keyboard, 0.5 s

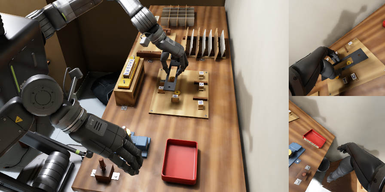R -101 487 347, 0 100 0, 98 0 -19, 96, tips 15 -12 123, 21 106 124, 4 106 125, -13 107 122, -28 104 102. L 78 571 795, 1 100 0, -98 1 18, 26, tips 15 -25 124, 24 -65 125, 7 -68 125, -10 -43 56, -22 -42 51. Base. Camera 1480, -4 66 75, 100 6 0

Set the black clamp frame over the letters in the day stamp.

L> a53 r25 w12 x15
